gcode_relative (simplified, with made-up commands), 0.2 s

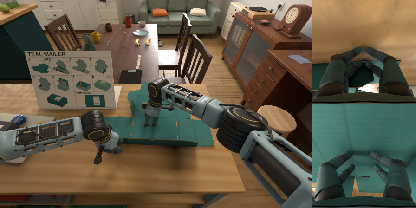R 558 31 19, 3 19 -98, -100 2 -2, 38, tips 19 -33 130, 19 21 128, -19 31 131, -19 -31 130. L 412 183 20, 16 -2 -99, 14 99 0, 6, tips 19 11 131, 19 -11 131, -19 -11 131, -19 11 131. Base. Head 0 47. Camera 129 0 595, 68 0 -73, 0 -100 0

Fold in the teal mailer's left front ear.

T1 G91 G1 X0.0 Y0.0 Z0.0 A0.0 B0.0 C0.0 S44.9
T2 G91 G1 X15.8 Y0.9 Z0.8 A0.0 B0.0 C-16.2 S6.2
